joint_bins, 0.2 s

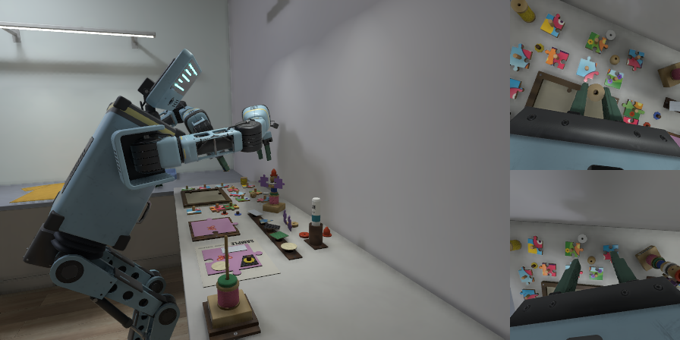R joints 129 13 -76 71 81 -100 54, 626 -60 197, 21 1 -98, 5 -100 0, 56. L joints 153 21 -108 122 -97 71 95, 469 42 150, 46 -5 -89, -11 -99 0, 26. Torso joints 334. Base. Camera -93 -1163 359, 51 85 -17, 86 -52 -2

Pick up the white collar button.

121 105 122 98 116 136 147 129 128 128 128 128 128 128 128 51 128 128 128 128
